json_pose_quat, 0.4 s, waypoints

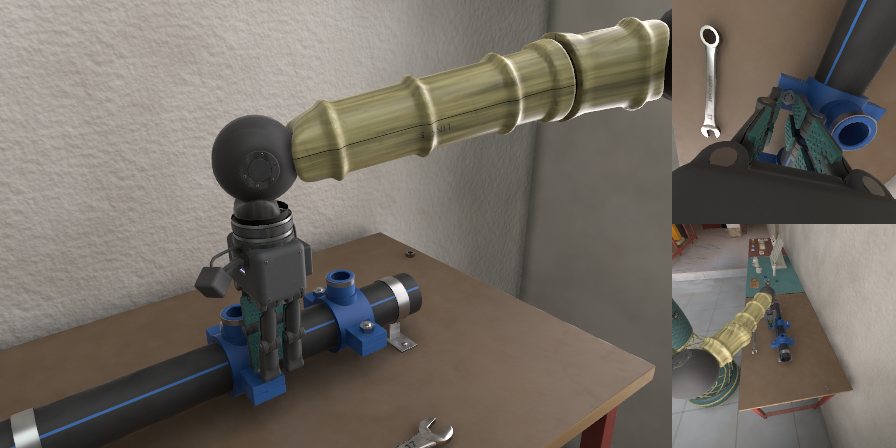R 722 -1 95, 0 0 -100, 100 6 0, 16. Camera 250 182 453, 80 -46 -37, -51 -86 -4
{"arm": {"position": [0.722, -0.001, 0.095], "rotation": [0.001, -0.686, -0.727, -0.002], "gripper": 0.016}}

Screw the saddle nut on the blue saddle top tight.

{"arm": {"position": [0.712, 0.001, 0.094], "rotation": [0.001, -0.859, -0.512, -0.002], "gripper": 0.009}}
